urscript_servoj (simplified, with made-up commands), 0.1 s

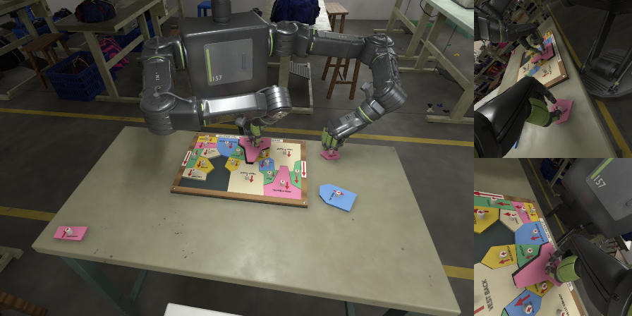R joints 86 7 -89 92 -59 100 74, 310 24 47, 2 5 -100, -97 -23 -3, 1, tips 15 36 125, 16 58 126, 7 44 65, -10 42 58, -21 41 52. L joints 79 66 -82 99 123 -77 -77, 400 259 35, -1 -4 -100, 25 97 -4, 7, tips 15 -31 125, 15 -63 126, 7 -43 74, -10 -40 66, -22 -39 59. Torso joints 306. Base. Camera 950 -190 608, -71 17 -69, 26 96 -3
right: servoj([1.5040, 0.1237, -1.5485, 1.6015, -1.0326, 1.7377, 1.2859])
right: rq_move(253)
right: set_thumb([0.015, 0.036, 0.125])
right: set_index([0.016, 0.058, 0.126])
right: set_middle([0.007, 0.044, 0.065])
right: set_ring([-0.010, 0.042, 0.058])
right: set_little([-0.021, 0.041, 0.052])
left: servoj([1.3735, 1.1606, -1.4315, 1.7311, 2.1467, -1.3501, -1.3436])
left: rq_move(237)
left: set_thumb([0.015, -0.031, 0.125])
left: set_index([0.015, -0.063, 0.126])
left: set_middle([0.007, -0.043, 0.074])
left: set_ring([-0.010, -0.040, 0.066])
left: set_little([-0.022, -0.039, 0.059])
set_torso([0.306])
set_base([0.000, 0.000, 0.0000])

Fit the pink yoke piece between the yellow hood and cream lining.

right: servoj([1.4982, 0.1210, -1.5516, 1.5981, -1.0357, 1.7365, 1.2786])
right: rq_move(255)
right: set_thumb([0.016, 0.043, 0.123])
right: set_index([0.017, 0.051, 0.124])
right: set_ring([-0.010, 0.042, 0.057])
left: servoj([1.3529, 1.1571, -1.4355, 1.7254, 2.1377, -1.3326, -1.3594])
left: rq_move(255)
left: set_thumb([0.015, -0.036, 0.125])
left: set_index([0.016, -0.057, 0.126])
left: set_middle([0.007, -0.044, 0.073])
left: set_ring([-0.010, -0.040, 0.065])
left: set_little([-0.021, -0.040, 0.059])
set_base([0.000, 0.000, 0.0001])
